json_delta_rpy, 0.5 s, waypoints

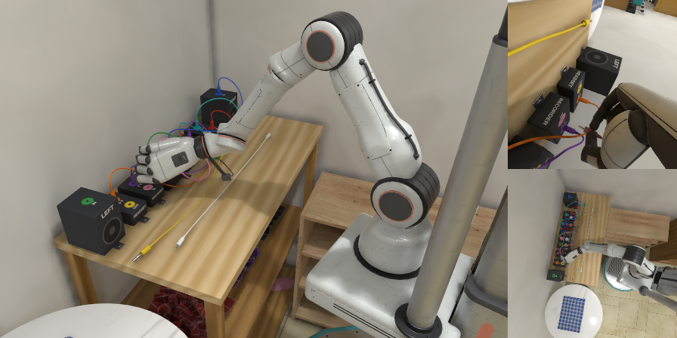R 763 155 952, 93 5 -35, -5 100 0, 0, tips 25 53 154, 26 78 156, 9 64 89, -15 61 79, -31 60 72. Base. Camera -112 773 1620, 50 -67 -55, -80 -60 1

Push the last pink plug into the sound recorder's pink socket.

{"arm": {"position": {"x": -0.5, "y": -0.7, "z": -15.6}, "thumb": {"thumb_x": 2.1, "thumb_y": 9.2, "thumb_z": -4.9}, "index": {"index_x": 1.0, "index_y": -7.3, "index_z": -4.0}, "middle": {"middle_x": 0.0, "middle_y": 0.0, "middle_z": 0.4}, "ring": {"ring_x": -0.3, "ring_y": 0.3, "ring_z": -0.5}, "little": {"little_x": 0.8, "little_y": -0.3, "little_z": 0.5}}}
